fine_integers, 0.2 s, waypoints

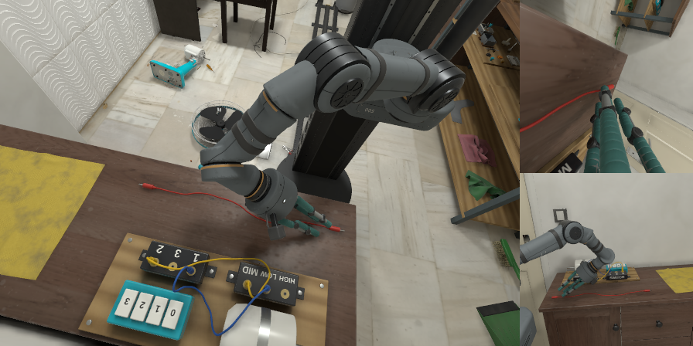R 478 -114 33, 0 79 -61, -87 30 40, 29. Camera 709 -266 594, -52 -3 -85, -20 98 9
47787,-11406,3346,-12472,21409,10610,2867

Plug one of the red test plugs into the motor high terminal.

47371,-9941,3345,-12477,21410,10606,2368
